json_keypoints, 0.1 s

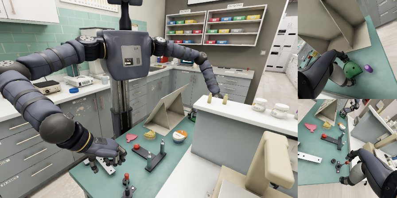R 500 -300 171, 0 0 -100, 7 100 0, 63, tips 15 8 124, 24 86 125, 7 86 125, -10 40 66, -21 39 59. L 304 422 16, -4 -4 -100, 72 69 -6, 64, tips 15 -5 124, 24 -84 126, 6 -83 126, -10 -40 66, -21 -39 59. Base. Camera 867 -377 566, -77 51 -39, 55 84 1
{"right": {"points": [500.5, -300.3, 290.6, 497.1, -341.6, 170.6, 503.1, -258.7, 170.7], "thumb": [15.0, 7.6, 124.2], "index": [23.8, 85.7, 125.4], "middle": [6.5, 85.8, 125.2], "ring": [-9.9, 39.8, 65.9], "little": [-21.4, 39.0, 59.3]}, "left": {"points": [308.2, 427.2, 136.0, 333.9, 451.3, 13.9, 273.5, 392.9, 18.6], "thumb": [15.4, -4.7, 124.2], "index": [23.9, -84.2, 125.5], "middle": [6.4, -83.4, 125.6], "ring": [-9.8, -39.9, 66.0], "little": [-21.0, -38.9, 59.3]}, "base": [0.0, 0.0, 0.000]}

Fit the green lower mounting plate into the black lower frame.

{"right": {"points": [500.6, -299.9, 290.9, 497.2, -341.3, 170.9, 503.2, -258.2, 170.9], "thumb": [15.1, 8.4, 124.1], "index": [23.7, 85.3, 125.2], "middle": [6.5, 85.4, 125.1], "ring": [-10.0, 40.0, 66.5], "little": [-21.2, 39.0, 59.7]}, "left": {"points": [307.6, 427.6, 133.3, 328.3, 447.1, 11.0, 275.3, 396.0, 16.1], "thumb": [15.4, -9.9, 124.3], "index": [23.8, -79.2, 125.5], "middle": [6.4, -78.4, 125.6], "ring": [-10.1, -40.0, 66.5], "little": [-20.7, -39.0, 59.3]}}
